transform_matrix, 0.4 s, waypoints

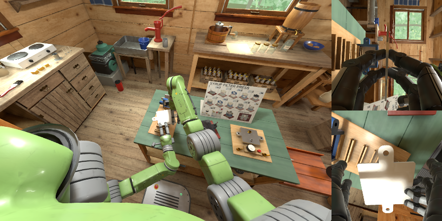R 547 77 209, 0 0 -100, -90 -43 0, 126, tips 19 -74 147, 18 74 147, -18 74 147, -18 -74 147. L 463 128 174, 91 42 0, 0 0 100, 0, tips 19 7 145, 18 -6 145, -18 -6 146, -18 6 146. Base. Camera 105 19 838, 58 14 -80, 24 -97 0
right matrix: 0.427 -0.904 0.001 0.547 -0.904 -0.427 -0.001 0.077 0.001 0.000 -1.000 0.209; gripper: 0.126; thumb: 0.019 -0.074 0.147; index: 0.018 0.074 0.147; middle: -0.018 0.074 0.147; ring: -0.018 -0.074 0.147
left matrix: -0.417 0.003 0.909 0.463 0.909 0.000 0.417 0.128 0.002 1.000 -0.003 0.174; gripper: 0.000; thumb: 0.019 0.007 0.145; index: 0.018 -0.006 0.145; middle: -0.018 -0.006 0.146; ring: -0.018 0.006 0.146
base: 0.000 0.000 0.000

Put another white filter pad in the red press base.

right matrix: 0.427 -0.904 0.001 0.544 -0.904 -0.427 -0.002 0.079 0.002 0.000 -1.000 0.211; gripper: 0.125; thumb: 0.019 -0.073 0.147; index: 0.018 0.073 0.147; middle: -0.018 0.073 0.147
left matrix: -0.417 0.003 0.909 0.460 0.909 0.000 0.417 0.129 0.002 1.000 -0.003 0.176; thumb: 0.019 -0.025 0.121; index: 0.018 0.037 0.108; middle: -0.018 0.039 0.109; ring: -0.018 -0.040 0.106
base: 0.036 -0.026 -0.072
